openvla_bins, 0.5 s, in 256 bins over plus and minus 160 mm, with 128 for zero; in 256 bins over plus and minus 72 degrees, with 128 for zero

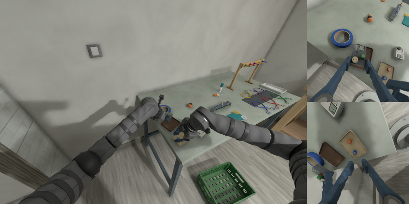R 142 208 677, -26 56 79, 4 82 -57, 27. L 76 108 766, 39 34 86, 78 37 -50, 43. Camera 641, 0 -80 -60

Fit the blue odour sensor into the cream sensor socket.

123 142 121 128 130 133 55 128 128 128 128 128 128 69
